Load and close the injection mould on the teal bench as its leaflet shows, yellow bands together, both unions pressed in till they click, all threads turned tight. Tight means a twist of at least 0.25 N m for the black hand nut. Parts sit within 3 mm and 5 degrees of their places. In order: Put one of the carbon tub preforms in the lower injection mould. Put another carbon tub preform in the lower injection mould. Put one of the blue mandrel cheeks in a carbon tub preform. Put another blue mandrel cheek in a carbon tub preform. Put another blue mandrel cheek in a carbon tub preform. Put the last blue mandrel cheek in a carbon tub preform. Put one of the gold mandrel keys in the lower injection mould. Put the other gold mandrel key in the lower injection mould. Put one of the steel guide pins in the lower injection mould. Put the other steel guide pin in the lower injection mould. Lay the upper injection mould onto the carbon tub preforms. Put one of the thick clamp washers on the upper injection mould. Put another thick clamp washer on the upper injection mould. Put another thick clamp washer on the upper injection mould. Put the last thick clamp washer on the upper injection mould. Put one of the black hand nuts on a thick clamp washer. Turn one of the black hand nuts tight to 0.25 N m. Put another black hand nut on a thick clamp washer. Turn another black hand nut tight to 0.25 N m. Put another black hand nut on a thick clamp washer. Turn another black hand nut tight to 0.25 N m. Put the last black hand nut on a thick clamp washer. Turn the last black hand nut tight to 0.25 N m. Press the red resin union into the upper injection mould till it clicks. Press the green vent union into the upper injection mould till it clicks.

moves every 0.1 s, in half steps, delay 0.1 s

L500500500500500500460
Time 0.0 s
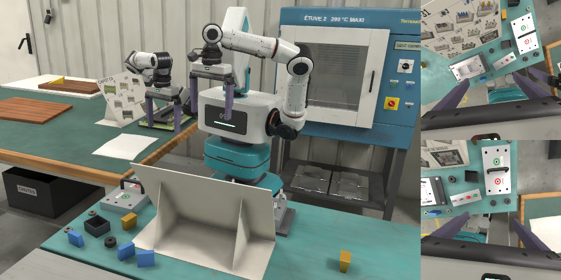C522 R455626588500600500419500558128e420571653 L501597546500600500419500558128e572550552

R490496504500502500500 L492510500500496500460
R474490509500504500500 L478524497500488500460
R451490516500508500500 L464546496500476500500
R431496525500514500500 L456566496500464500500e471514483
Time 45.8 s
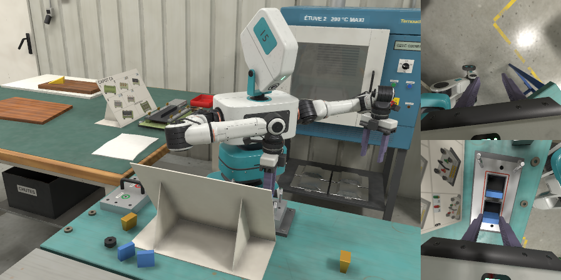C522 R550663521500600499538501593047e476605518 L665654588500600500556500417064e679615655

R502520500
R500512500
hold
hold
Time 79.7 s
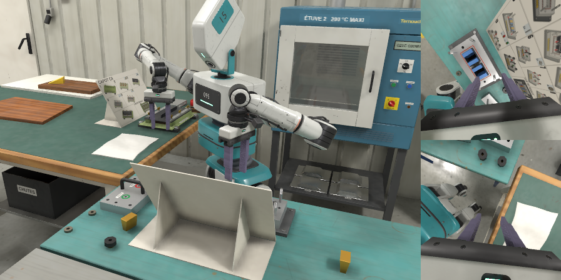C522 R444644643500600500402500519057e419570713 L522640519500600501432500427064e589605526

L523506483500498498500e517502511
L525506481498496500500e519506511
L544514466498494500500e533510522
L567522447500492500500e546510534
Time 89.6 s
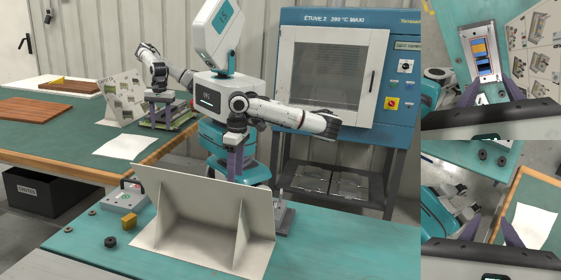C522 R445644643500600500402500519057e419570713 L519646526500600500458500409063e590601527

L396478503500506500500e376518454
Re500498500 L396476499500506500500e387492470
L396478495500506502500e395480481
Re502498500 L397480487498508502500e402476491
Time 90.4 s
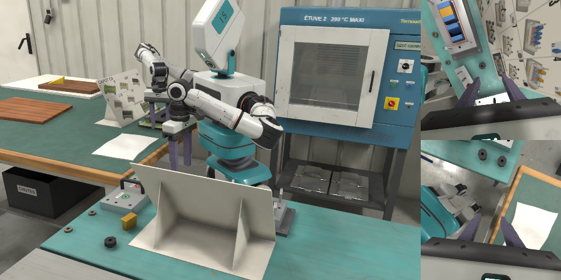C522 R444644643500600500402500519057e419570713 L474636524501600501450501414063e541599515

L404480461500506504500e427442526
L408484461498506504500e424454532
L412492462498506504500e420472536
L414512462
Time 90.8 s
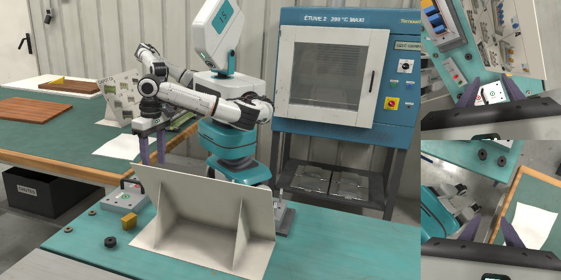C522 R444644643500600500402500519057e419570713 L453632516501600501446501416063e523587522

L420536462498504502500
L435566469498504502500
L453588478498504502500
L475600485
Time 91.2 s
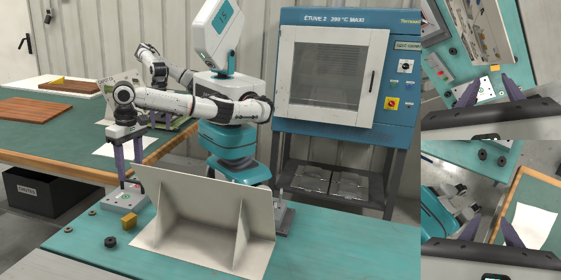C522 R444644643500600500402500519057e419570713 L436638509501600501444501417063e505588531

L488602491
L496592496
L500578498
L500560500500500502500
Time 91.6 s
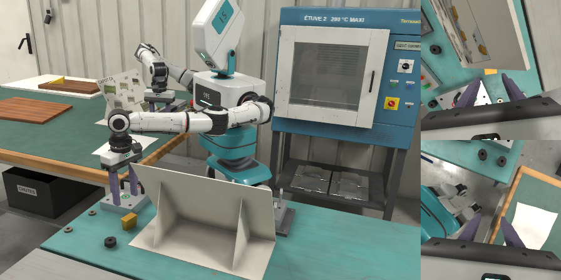C522 R444644643500600500402500519057e419570713 L433659508501600500443501418063e503598530

L500544500
L500524498
hold
hold
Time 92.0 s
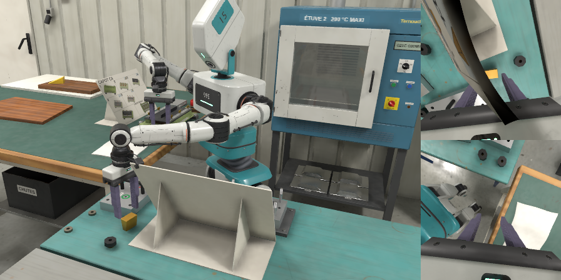C522 R444644643500600500402500519057e419570713 L433669507500600500443500418063e505603529

hold
L500514502
L502526502
L502528500
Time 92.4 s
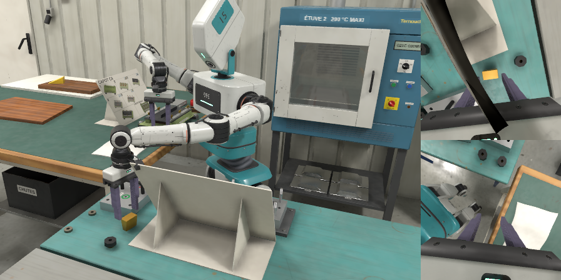C522 R445644643500600500402500519057e419570713 L433671508500600500443500418063e505603529

L500520500
hold
hold
L500500500
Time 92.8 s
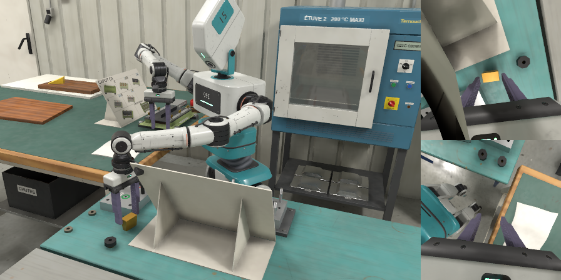C522 R444644643500600500402500519057e419570713 L433674508500600500443500418063e505605529

hold
L500500500500500500473
hold
L500500500
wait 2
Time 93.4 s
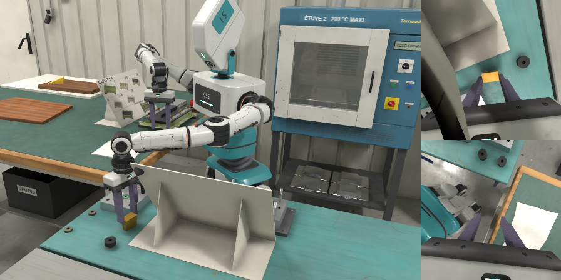C522 R444644643500600500402500519057e419570713 L433674508500600500443500418047e505605529

hold
L500498500
L500486500
L500468498
L500452500
L502440502500498500500
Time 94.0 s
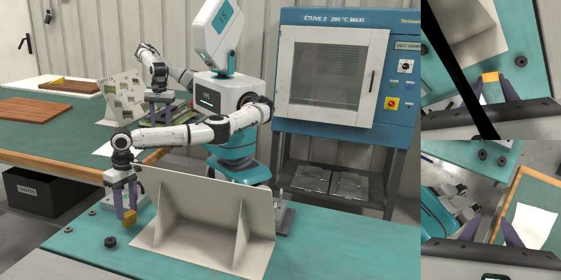C522 R444644643500600500402500519057e419570713 L433670507500600500443500418047e505604529

L506432506
L511426513498498500500
L525424529498496500500
L540426544498494500500
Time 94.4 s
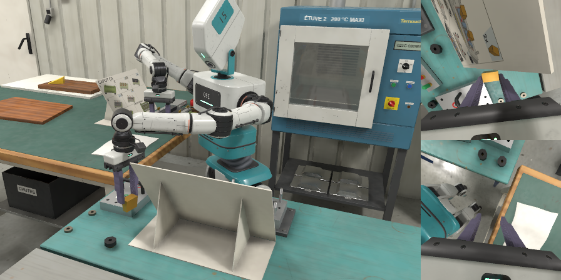C522 R444644643500600500402500519057e419570713 L435655510500600499444499417047e507597528

L553444555
L561468563500496500500
L563488569500494500500
L567500571500494500500
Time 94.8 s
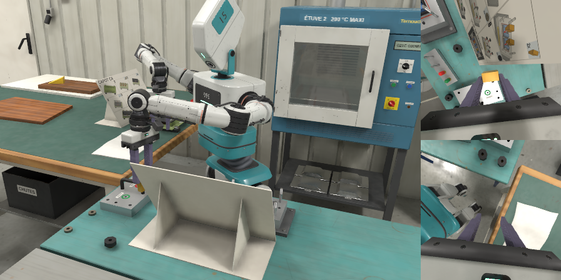C522 R445644643500600500402500519057e419570713 L446645522498600497447496415047e519592522

L573506572500494500500e561498481
L581510570500492500500
L587510562500492500500
L596512551500494498500
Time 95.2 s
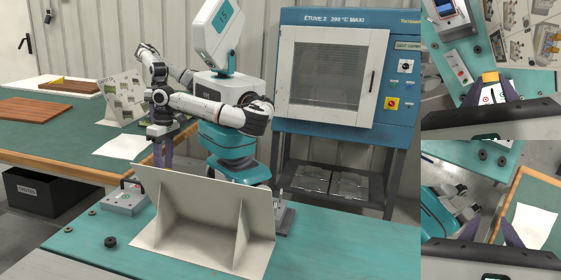C522 R445644643500600500402500519057e419570713 L463646537497600495452494413047e533592518

L600512535500494498500
L605512521500494500500
L608510503500494500500
L609510489498494500500
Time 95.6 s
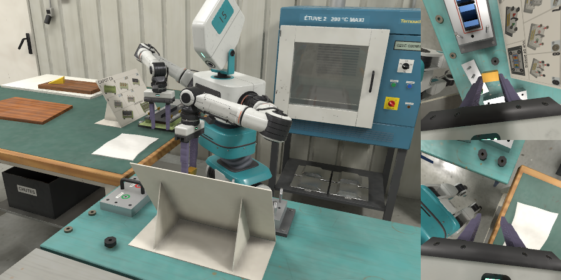C522 R444644643500600500402500519057e419570713 L485648543496600493456492411047e550595515

L605510477498494498500
L604510469498494498500
L602510465500494500500
L598512465500494500500
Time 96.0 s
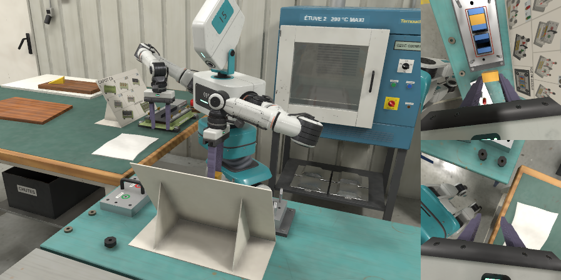C522 R444644643500600500402500519057e419570713 L507650538496600491460491409047e576601520

L592516468498496498500
L579520472498498498500e583534562
L553524481
L524526491
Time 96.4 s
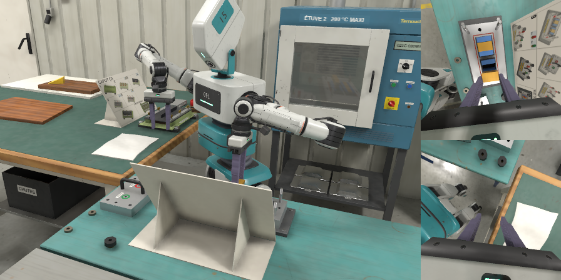C522 R445644643500600500402500519057e419570713 L526654531496600491462490408047e599608533

L508518498
L502506498498498500500
L500500500
L500498500500500500500
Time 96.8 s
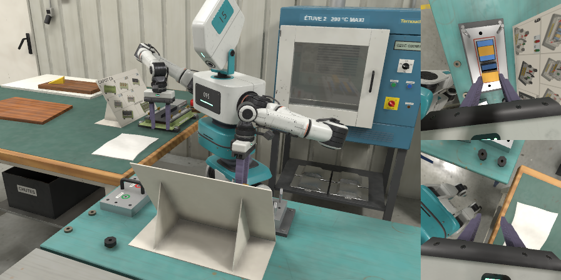C522 R444644643500600500402500519057e419570713 L528658530496599490463490408047e603609536

L498500500
L500506500
L500512500500498500500
L502510502
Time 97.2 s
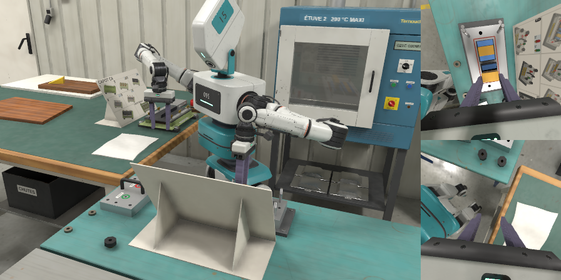C522 R444644643500600500402500519057e419570713 L528658530497599490463490408047e603609536

L502504504
L500504504
L500508500
L498510496510500496500
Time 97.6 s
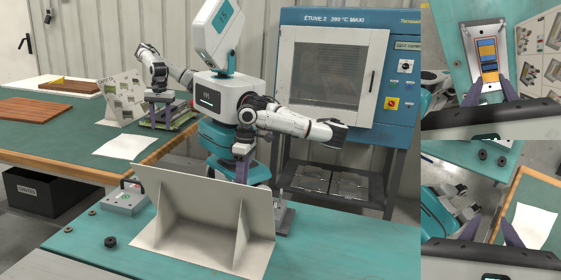C522 R444644643500600500402500519057e419570713 L528660531497599490463490408047e604609537

L496512494520500493500
L496520498514500495500
L500526502504500498500
L502522504
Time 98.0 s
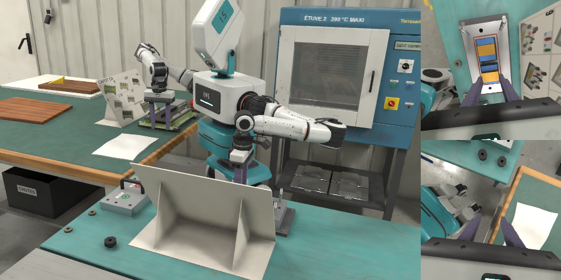C522 R444644642500600500402500519057e419570713 L527664530500600500463500407047e601608535

L500518502
L500516502
hold
hold
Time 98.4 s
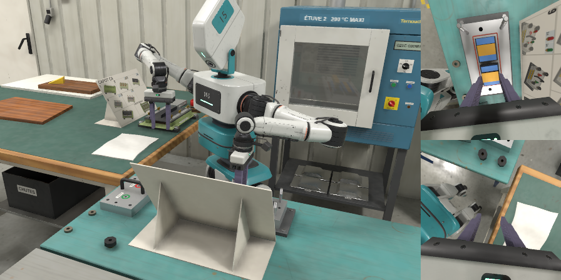C522 R445644643500600499402500519057e419570713 L527666530499600498464498407047e602608536

L502500502
L502486502
L500472502
L500464502
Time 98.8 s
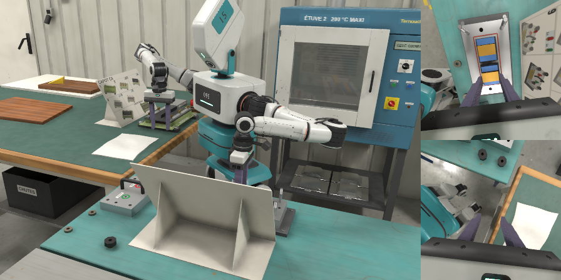C522 R444644642500600500402500519057e419570713 L527664530500600500463500407047e602608535

L500466500
L500472500
L500482500
hold
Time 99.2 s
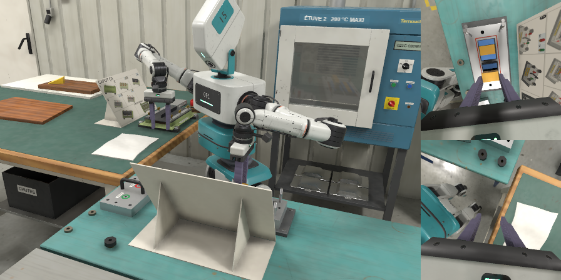C522 R444644643500600500402500519057e419570713 L527657531500600500463500407047e600608534

hold
hold
L500502500494500502500
L500502500488500503500
L502502502488500505500
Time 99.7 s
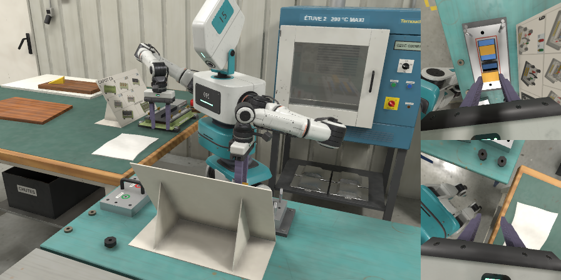C522 R444644643500600500402500519057e419570713 L527657531500600498463498407047e601608534

L502502502490502506500
L500504500e504508506
L500506500498500500500e500508500
L500508500
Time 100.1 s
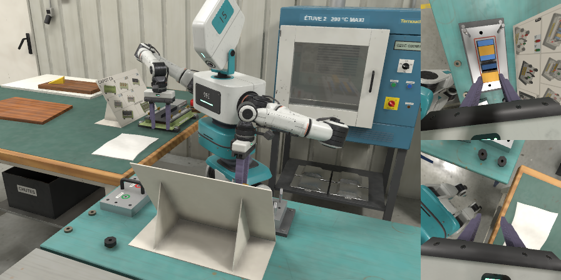C522 R445644643500600500402500519057e419570713 L528658531496600491463490408047e603609536

L500508500
L502504502
L502502504
L502504504
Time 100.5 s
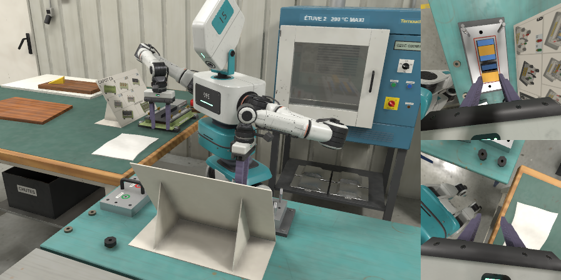C522 R444644643500600500402500519057e419570713 L528659531497599491463490408047e603609537

L500508500502500500500
L498512498512500495500
L498514494520500491500
L498520498514500495500
